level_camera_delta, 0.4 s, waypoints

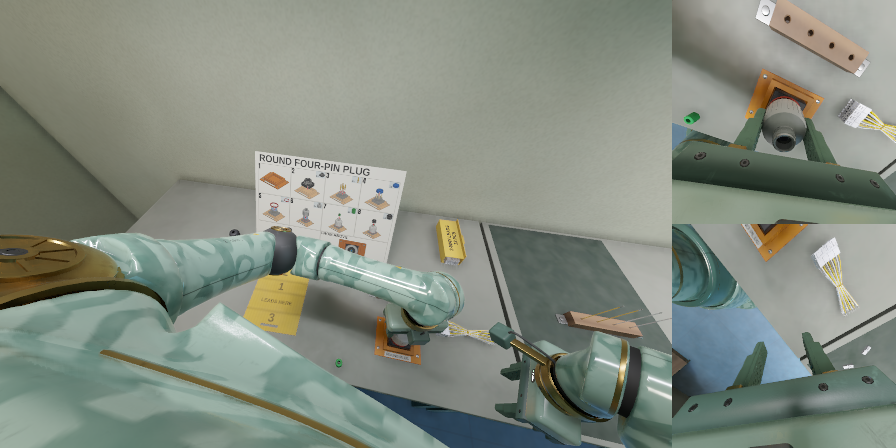R 301 491 24, 0 100 0, 55 0 83, 50. L 156 563 140, 0 100 0, 100 0 2, 51. Base. Head 28 50. Camera 621, 0 77 64, 100 0 0

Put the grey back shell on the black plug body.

R500500500 L499501500500581501497 B500500500
